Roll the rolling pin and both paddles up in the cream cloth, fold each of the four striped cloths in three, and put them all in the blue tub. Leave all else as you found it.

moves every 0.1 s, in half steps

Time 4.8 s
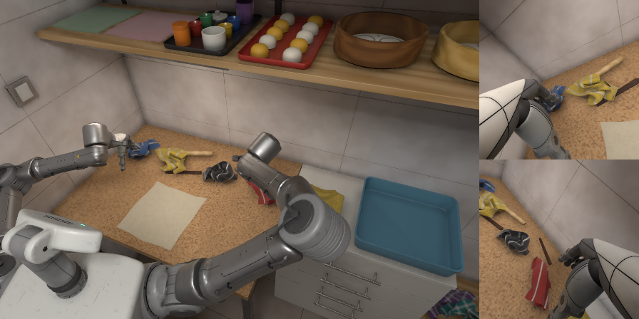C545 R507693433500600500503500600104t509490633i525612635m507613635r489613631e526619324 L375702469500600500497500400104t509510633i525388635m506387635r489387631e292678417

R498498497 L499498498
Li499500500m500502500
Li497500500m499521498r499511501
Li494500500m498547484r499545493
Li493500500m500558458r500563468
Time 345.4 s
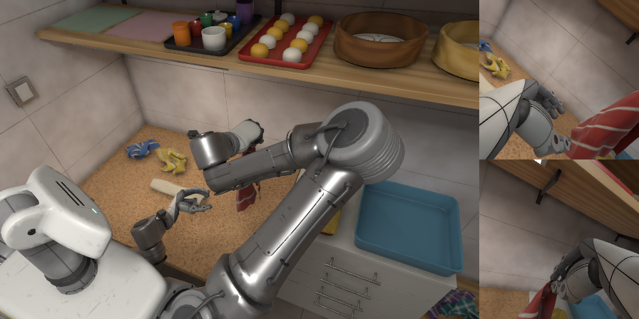C545 R500645417516587546568457559000t518546633i525560635m506557634r489546560e541577333 L459705412595526520520500402040t514477634i526421635m507421635r489456571e340731362

R489474493497476495500t501512495 L484496516502514492500
R489472493497476495500t501512495e515494466 L486498515501514490500
R487472494497476495500t501512495e514494464 L487498517501516490500
R487470494497476495500t501512495e516498463 L487498517501516490500
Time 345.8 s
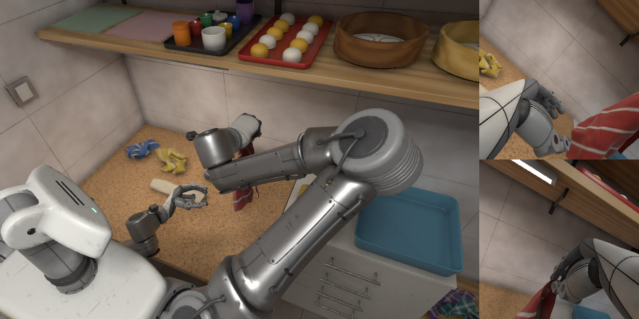C545 R498641416513588546557455569000t518546633i525560635m506557634r489546560e544576326 L456704415597520511511500401040t514477634i526421635m507421635r489456571e331727365

R487470494497474495500t501512495e518502462 L487498517501514490500
R487468494499474494500t501512495 L488496519501514490500
R487468494498474497500t501512495 L489498518500514488500
R487468494498474497500t501512495 L491498517500514488500
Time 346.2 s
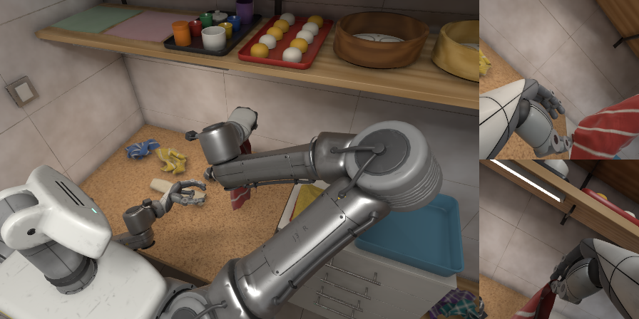C545 R494634415507588546539455580000t518546633i525560635m506557634r489546560e548576318 L454704419599512499499500400040t514477634i526421635m507421635r489456571e326723366

R487466494498474497500t501512495 L491500517499514489500
R487466494499476498500t501512495 L494500517499514489500
R488468495497478499500t501512495 L494500515499512489500
R488474495497480499500t501512495 L495500512499510489500
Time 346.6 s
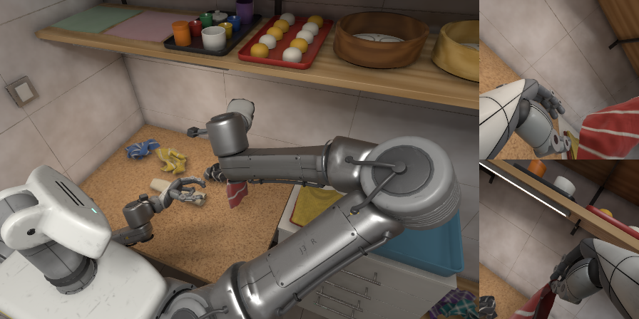C545 R491628415501589545524456586000t518546633i525560635m506557634r489546560e550576311 L453704422599504489489499401040t514477634i526421635m507421635r489456571e324722366

R491478496499484498500t501512495 L496500509500508491500
R493484495500488500500t501512495 L497500506502506495500
R496490498t501512495
Rt501512495
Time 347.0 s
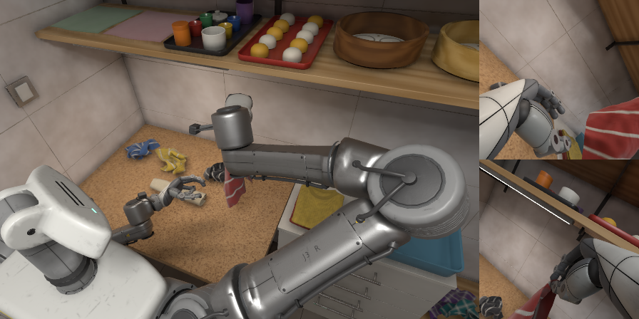C545 R490624414498590545516456589000t518546633i525560635m506557634r489546560e551576308 L452704424599500484484500401040t514477634i526421635m507421635r489456571e324723366

Rt501512495
Rt501512495
Rt501512495
Rt501512495
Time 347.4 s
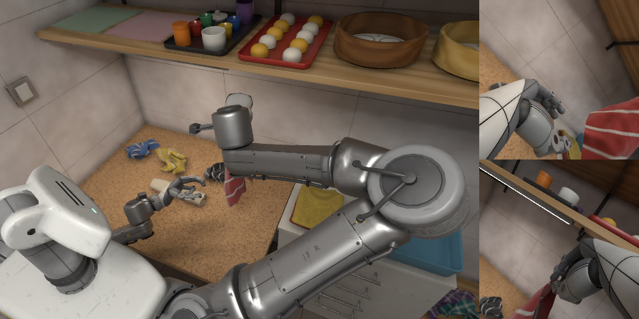C545 R490624414498589545516456589000t518546633i525560635m506557634r489546560e551576308 L452704424599500484484500401040t514477634i526421635m507421635r489456571e324723366

Rt501512495 L501498497
Rt501512495 L502498496
Rt501512495
Rt501512495
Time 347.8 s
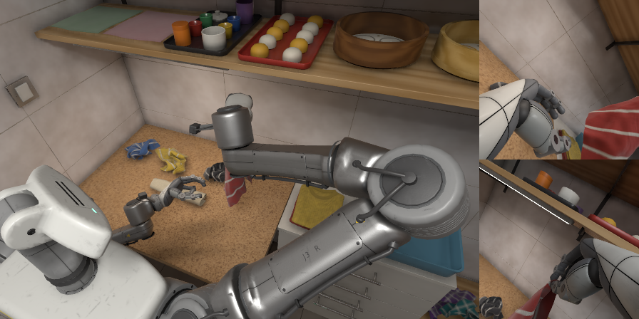C545 R490624414498589545516456589000t518546633i525560635m506557634r489546560e551576308 L453704423599500484484500401040t514477634i526421635m507421635r489456571e325723366

Rt501512495 L499498498
Rt501512495
Rt501512495
Rt501512495
Rt501512495
Rt501512495
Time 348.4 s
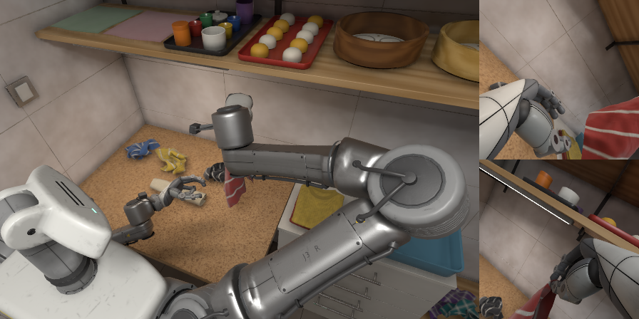C545 R490624414498589545516456589000t518546633i525560635m506557634r489546560e551576308 L452704423599500484484500401040t514477634i526421635m507421635r489456571e325723366

Rt501512495
Rt501512495
Rt501512495
Rt501512495
Rt501512495
Rt501512495
R498498497500496496500t501512495e496496498 L501498497499502498500
R498498497501492493500t501512495e498496497 L502498496499504498500
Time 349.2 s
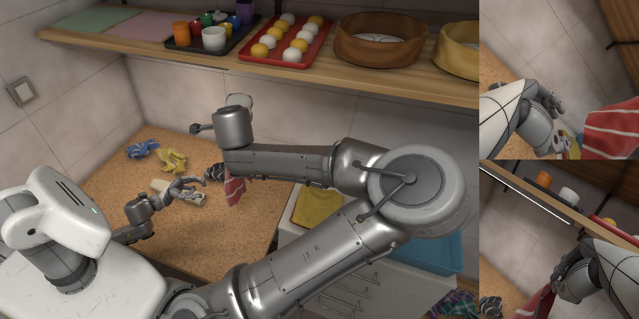C545 R490624414498590545516456589000t518546633i525560635m506557634r489546560e551576308 L452704423599500484484500401040t514477634i526421635m507421635r489456571e325723366

R496498498500488491500t501512495 L503498494499504498500
R496496498500486491500t501512495 L505498493499506498500
R498498497500484488500t501512495 L507498492499506498500
R498496497502484487500t501512495 L508498493501508497500
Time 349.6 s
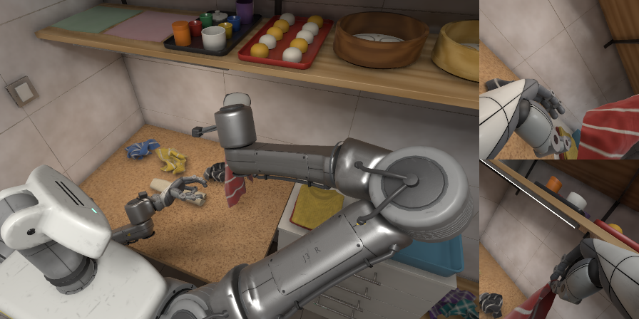C545 R490624414500590544503456590000t518546633i525560635m506557634r489546560e552576306 L454703422598498480480500402040t514477634i526421635m507421635r489456571e325723367

R496496498499482487500t501512495 L507498492501508497500
R496496498499482487500t501512495 L507498492498508497500
R496496498499482487500t501512495 L507498492498506497500
R495496496502482487500t501512495 L508496493499506498500
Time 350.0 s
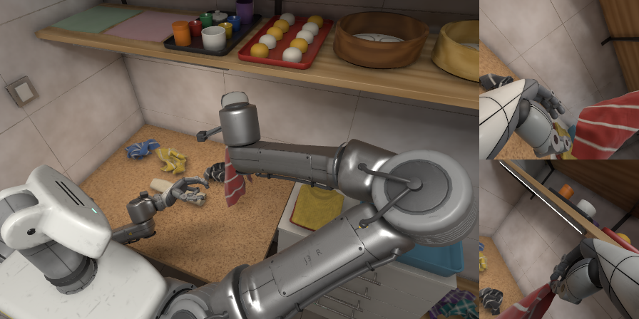C545 R489624414504590544487456589000t518546633i525560635m506557634r489546560e552576305 L455703421597496475475499403040t514477634i526421635m507421635r489456571e326722368

R495496496502482487500t501512495 L507496492501508497500
R496498498499482487500t501512495 L507498492501508497500
R496498498499482487500t501512495 L507498492498508497500
R494496497499482487500t501512495 L508498493498508497500
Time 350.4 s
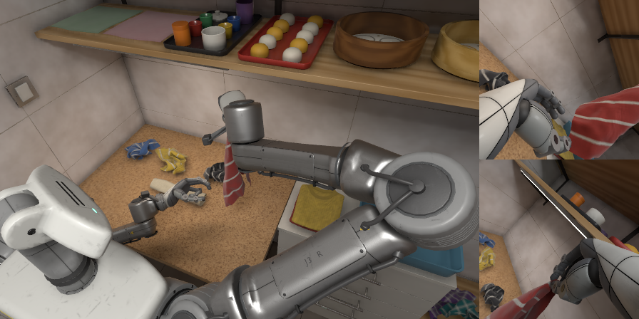C545 R489624414506589545474458587000t518546633i525560635m506557634r489546560e552576304 L457703419595494471470500404040t514477634i526421635m507421635r489456571e326722370

R496496498499482487500t501512495e493490495 L508498493499508498500
R496496498499482487500t501512495 L507498492499506498500
R495496496502482487500t501512495 L507498492499506498500
R495498496502482487500t501512495 L507498492501508497500
